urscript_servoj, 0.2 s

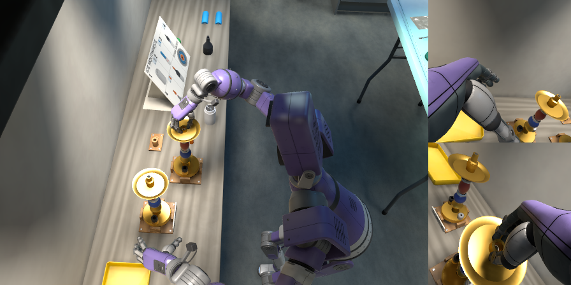R joints 84 61 -28 107 81 -90 6, 501 -273 317, -1 2 -100, 86 50 0, 19, tips 16 29 124, 24 63 125, 7 64 125, -10 43 56. L joints 75 63 -15 108 91 -72 56, 518 231 403, 7 -76 -64, -100 -9 0, 96, tips 15 12 123, 21 -106 124, 4 -106 125, -13 -107 122. Torso joints 441. Base. Camera 347 674 1522, 2 -59 -81, -100 -6 2
servoj([1.4655, 1.0608, -0.4913, 1.8759, 1.4223, -1.5624, 0.1025]) # right
rq_move(203) # right
set_thumb([0.016, 0.029, 0.124]) # right
set_index([0.024, 0.063, 0.125]) # right
set_middle([0.007, 0.064, 0.125]) # right
set_ring([-0.010, 0.043, 0.056]) # right
servoj([1.3165, 1.0954, -0.2673, 1.8793, 1.5937, -1.2653, 0.9748]) # left
rq_move(0) # left
set_thumb([0.015, 0.012, 0.123]) # left
set_index([0.021, -0.106, 0.124]) # left
set_middle([0.004, -0.106, 0.125]) # left
set_ring([-0.013, -0.107, 0.122]) # left
set_torso([0.441])
set_base([0.000, 0.000, 0.0000])

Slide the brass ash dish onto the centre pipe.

servoj([1.4165, 1.0748, -0.4885, 1.8912, 1.4126, -1.5225, 0.0962]) # right
rq_move(242) # right
set_thumb([0.017, 0.048, 0.118]) # right
set_index([0.022, 0.054, 0.123]) # right
set_middle([0.006, 0.053, 0.119]) # right
